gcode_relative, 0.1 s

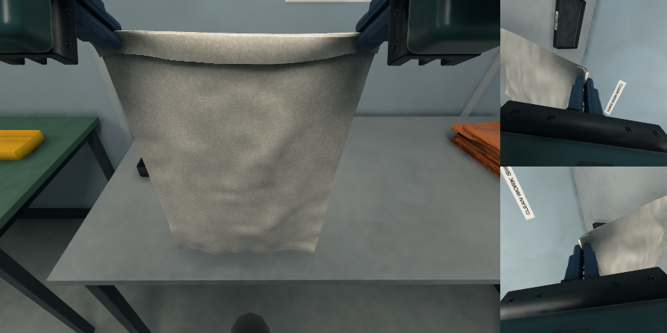R 378 -116 1332, 82 0 -58, -58 0 -82, 4. L 379 140 1331, 81 0 -59, 59 0 81, 4. Base. Head 0 40. Camera 114 0 1384, 77 0 -64, 0 -100 0

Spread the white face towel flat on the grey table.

T1 G91 G1 X0.0 Y0.0 Z0.0 A0.0 B0.0 C0.0 S0.0
T2 G91 G1 X0.0 Y0.0 Z0.0 A0.0 B0.0 C0.0 S1.4
M100 (base) -4.0 -17.0 0.0
